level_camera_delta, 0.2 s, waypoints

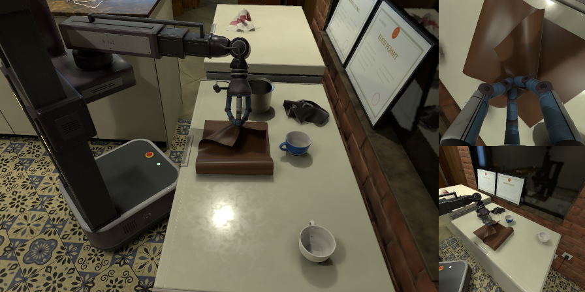R 68 647 822, -1 85 -52, 2 52 85, 2, tips 0 -3 147, 10 7 146, -9 6 147. Camera 732, 0 68 73, 100 0 0

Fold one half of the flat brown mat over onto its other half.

R508500504500500500498t500508496i493494496m508494495
